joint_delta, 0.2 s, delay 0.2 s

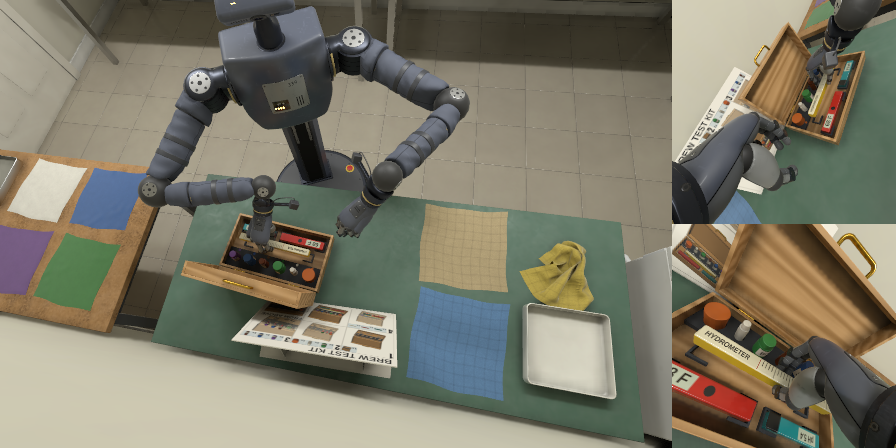R joints 72 44 -96 126 31 -101 114, 469 -189 877, 6 -4 -100, 85 -52 7, 17, tips 15 31 125, 24 62 126, 7 63 125, -10 43 56, -22 42 51. L joints 83 42 -75 99 95 -65 -14, 537 88 1027, 0 0 -100, -36 93 0, 32, tips 15 -23 124, 23 -70 126, 6 -70 125, -10 -40 66, -21 -39 60. Torso joints 690. Base. Camera 887 46 1960, -36 0 -93, 24 97 -10

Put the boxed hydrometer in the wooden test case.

R467494473470454534514485t503522493i498488496m499490496r500500500l500500500 L500500500500500500501501t500500500i500500500m500500500r500500500l500500500 B500500500
